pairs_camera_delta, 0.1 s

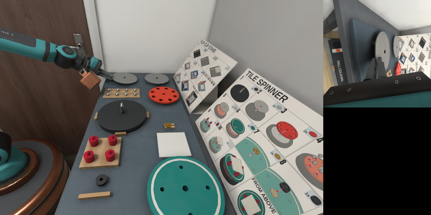R -282 -171 836, 74 28 61, 55 -77 -31, 5. Base. Camera 422, 7 -80 -59

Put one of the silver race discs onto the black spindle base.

position x=+0 y=+0 z=-1 rotation rx=+0.0 ry=+0.1 rz=-0.1 grip=-5 | base forward=+0 left=+0 turn_left=+0.0
